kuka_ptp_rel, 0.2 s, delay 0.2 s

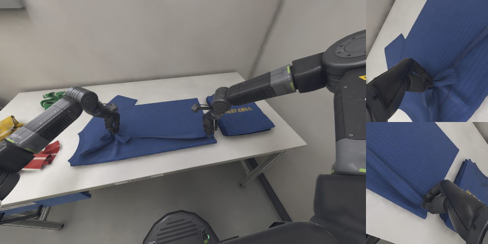R joints -62 143 36 102 90 -42 61, 463 -227 839, -40 0 -92, 92 0 -40, 0, tips 16 40 125, 21 54 127, 6 54 127, -13 47 121, -28 49 110. L joints 68 37 -64 79 65 -80 12, 555 222 853, -32 14 -94, -86 38 35, 0, tips 17 -37 126, 22 -52 126, 6 -51 125, -13 -47 122, -27 -49 110. Torso joints 276. Base. Head -12 45. Camera 99 -17 1364, 65 -15 -74, -21 -98 1

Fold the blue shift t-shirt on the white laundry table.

R: PTP_REL {A1 0.58, A2 -0.38, A3 -0.55, A4 1.65, A5 -1.26, A6 0.15, A7 1.58}
R: GRIP(0.1)
L: PTP_REL {A1 -0.68, A2 0.82, A3 0.02, A4 1.64, A5 -0.19, A6 0.09, A7 0.81}
L: GRIP(0.3)
